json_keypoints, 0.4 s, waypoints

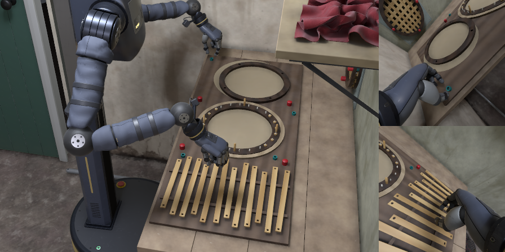R 431 -317 139, 0 0 -100, 100 -5 0, 13, tips 15 27 124, 15 66 125, 6 43 75, -10 40 66, -22 39 60. L 322 501 52, 0 0 -100, -95 31 0, 14, tips 15 -27 125, 15 -67 125, 6 -44 75, -10 -40 66, -21 -39 60. Base. Camera 541 -1525 1285, -12 76 -63, 99 15 -1
{"right": {"points": [430.9, -316.8, 258.7, 414.0, -316.2, 138.7, 447.2, -318.0, 138.7], "thumb": [15.1, 26.8, 124.5], "index": [15.2, 66.4, 125.5], "middle": [6.1, 43.5, 74.6], "ring": [-10.1, 40.0, 66.4], "little": [-21.6, 39.2, 59.9]}, "left": {"points": [322.0, 501.0, 172.1, 306.0, 506.4, 52.1, 338.0, 496.0, 52.0], "thumb": [14.7, -26.6, 124.6], "index": [15.1, -66.8, 125.2], "middle": [6.3, -43.7, 74.6], "ring": [-9.8, -39.9, 66.4], "little": [-21.3, -39.0, 59.5]}, "base": [0.0, 0.0, 0.000]}

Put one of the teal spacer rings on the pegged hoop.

{"right": {"points": [430.9, -316.9, 258.7, 414.0, -316.3, 138.7, 447.4, -318.1, 138.6], "thumb": [15.2, 26.4, 124.5], "index": [14.9, 67.0, 125.5], "middle": [6.0, 43.4, 74.6], "ring": [-10.2, 40.1, 65.5], "little": [-21.4, 39.2, 60.1]}, "left": {"points": [321.7, 500.3, 144.4, 305.6, 505.7, 24.4, 337.7, 495.3, 24.4], "thumb": [14.8, -26.6, 124.6], "index": [14.4, -67.6, 125.4], "ring": [-9.9, -40.0, 65.8], "little": [-21.1, -39.0, 59.5]}, "base": [-0.1, 0.0, 0.000]}
